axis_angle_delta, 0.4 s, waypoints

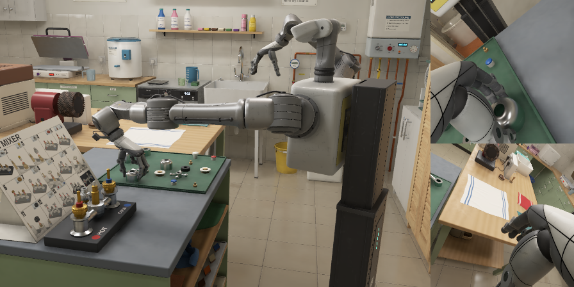R 446 -401 1237, 0 0 -100, 100 0 0, 104, tips 9 -10 133, 25 112 135, 7 113 135, -11 113 131. L 691 237 892, 0 0 -100, 94 34 0, 43, tips 14 -22 134, 26 -82 135, 7 -82 135, -11 -43 68. Base. Camera -352 1361 1464, 49 -82 -28, -86 -52 2

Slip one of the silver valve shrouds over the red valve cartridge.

right position: 0.0 0.0 0.0; rotation: -0.60 -0.79 0.08 0.1
left position: 0.0 0.0 2.2; gripper: 2.8; thumb: 0.1 -2.1 -0.5; index: -0.1 1.3 -0.2; middle: 0.0 1.1 -0.3; ring: 0.0 -0.1 -0.5
base: 0.0 0.0 0.0
